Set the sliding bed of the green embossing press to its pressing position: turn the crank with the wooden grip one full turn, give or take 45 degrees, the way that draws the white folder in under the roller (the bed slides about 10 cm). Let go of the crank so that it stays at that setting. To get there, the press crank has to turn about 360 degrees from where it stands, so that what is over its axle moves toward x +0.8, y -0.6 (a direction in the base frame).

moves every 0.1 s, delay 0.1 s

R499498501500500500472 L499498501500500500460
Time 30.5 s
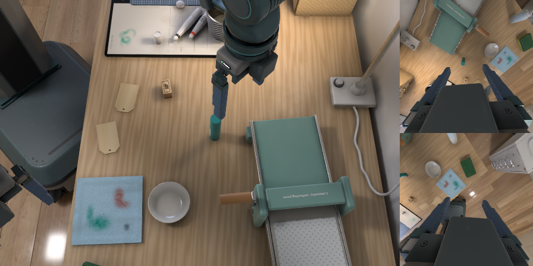C566 R438652282500600500427500431080e420589301 L517652331500600500427500432080e500589350

R502498500498498500500 L502498499498501499460
R506498499495496499500 L506498496495502497460
R512497498490492498500 L511497492492503495460
R517495497487489498500 L514496488490504494460
R521494496485488498500 L516494486488505493464
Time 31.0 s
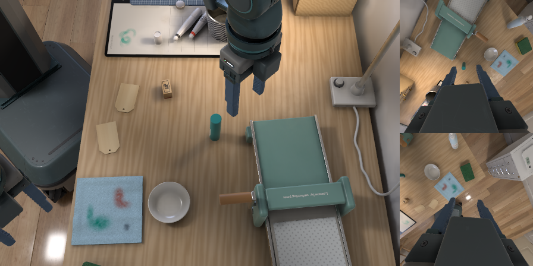C566 R442651281502599488435492425052e423589307 L521651327505599490424498435035e501589352

R523492496485488497500 L516493486487505493500
R524490497484487497500 L516491486487505493500
R526488499484487497500 L515489486487505493500
R527486500485488498500 L514487487487505492500
R527485501485488498500 L513486487487505492500
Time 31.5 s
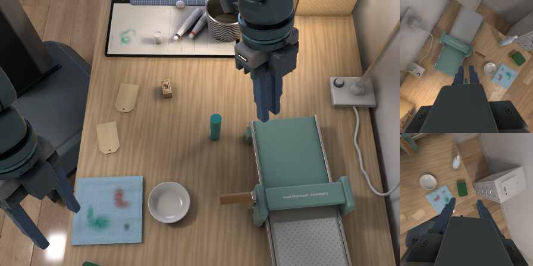C566 R456647280511592463452473417052e429589319 L530648320515593467418493443012e502589358

R528483502484487497500 L512485487487505493500
R529481504484487497500 L511483487487505493500
R531480506485487497500 L511482488487505493500
R532479507485487497500 L510480488487505492500
R532478509485488497500 L509479489488505492500
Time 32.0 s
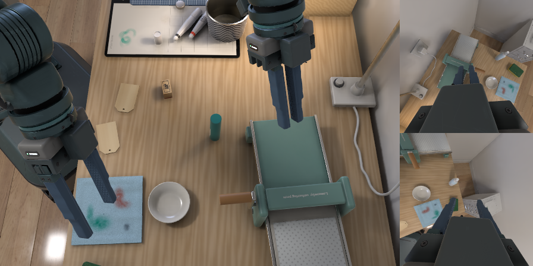C566 R472638282526579444470452418052e434589331 L536640313522581445412492453012e504589364

R532476511485488497500 L507478490488505493500
R532475514484487498500 L507477491487505493500
R533475516485487498500 L506475492487505493500
R534474518485487497500 L504474492487505493500
R534473520485487497500 L503473493487505493500
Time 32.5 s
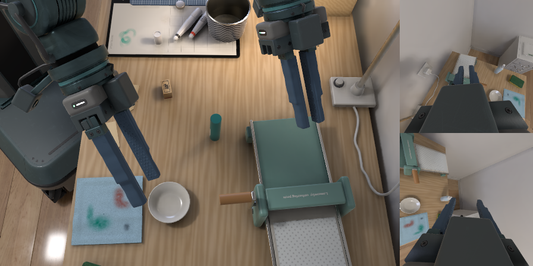C566 R489627289543560433485431429052e440589343 L540629308525563427408493463012e505589370

R533472522485488497500 L503473495488505493500
R533472524485488497500 L502472496488505493500
R534471528485487497500 L501470496487505493500
R533472530485487497500 L499470498487505492500
R528475527487489498500 L499473499489504493500
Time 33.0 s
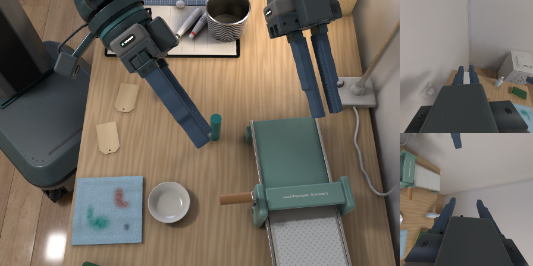C566 R507614301561539431496415448052e446589355 L541616305524542413404498472012e506589376

R521480521490492498500 L499479500492503495500
R512487513494495499500 L499486500495502497500
hold
R499497501499499500500
hold
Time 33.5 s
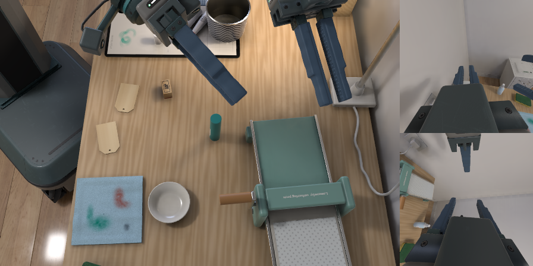C566 R514609307567532432498410456052e448589359 L541610305524534409403500475012e506589378

hold
R499498500
hold
R498497500 L497497501
hold
L498497501500500500500
hold
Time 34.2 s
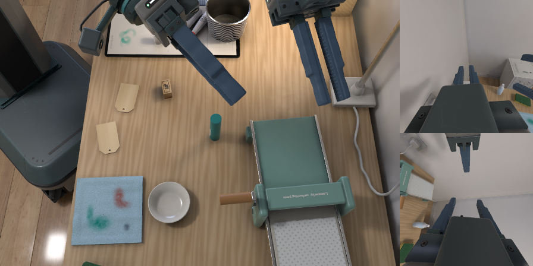C566 R513609307567531432498410457052e448589359 L541610305524533409403500475012e506589378

L499498500
hold
R499500501 L498499500
R499503501e501505500 L498502500e501505500
R499507500e500510500 L499507500e501510500
R498511500e500514500 L499512501e501514500
R498515500e500518500 L499515501e501518500
R498519501e500520500 L499518501e501520500
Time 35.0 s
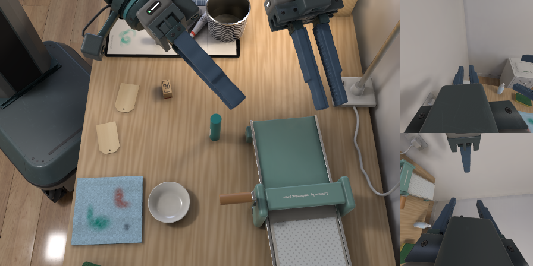C566 R513613307567531432498410457052e448594359 L541614305524534409403500475012e506594378

R499522501e501522499 L499522500e501522499
R499526500e502523499 L499526500e501523498
R499527500e502523499 L498527500e501523498
R499526500e501523499 L498526501e501523499
R499524501e501523500 L499524501e501523499
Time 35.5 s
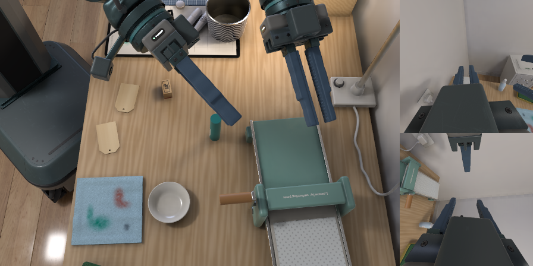C566 R513626307566533433499410456052e448606358 L541627305523535409403500475012e506606378

R499523501e501523500 L499523501e501523500
R499524501e501523500 L499524500e501523499
R499524500e501523499 L499524500e501523499
R498524500e500523499 L499524500e501523499
R498524500e500523499 L498524500e501523500
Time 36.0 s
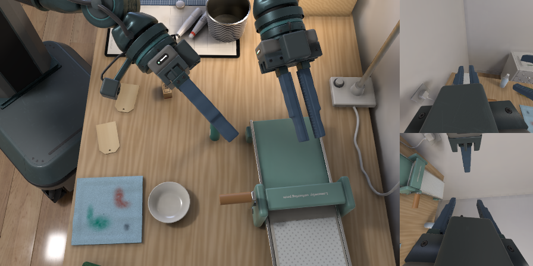C566 R514638307566533433499410456052e448619358 L541640305523535409403500475012e506619378

R499524500e501523500 L498524501e501523500
R499524500e501523500 L499524501e501523500
R499524501e501523500 L499524500e501523499
R499524501e501523500 L499524500e501523499
R499523501e500523500 L499522500e501523500
